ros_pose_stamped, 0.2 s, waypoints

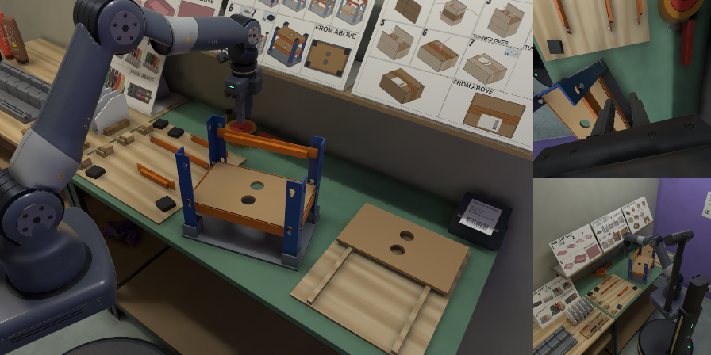R 608 144 249, 0 -1 -100, 88 47 0, 26. Base. Camera 120 -721 817, 43 66 -62, 85 -53 2
pose: {position: {x: 0.6080, y: 0.1437, z: 0.2488}, orientation: {x: 0.516, y: 0.856, z: -0.003, w: 0.003}}
gripper: {position: 0.0263}
base: {forward: 0.0000, left: 0.0000, turn_left: 0.000}

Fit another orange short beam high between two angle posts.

pose: {position: {x: 0.5979, y: 0.2191, z: 0.1890}, orientation: {x: 0.520, y: 0.854, z: -0.002, w: 0.002}}
base: {forward: 0.0000, left: -0.0001, turn_left: 0.000}
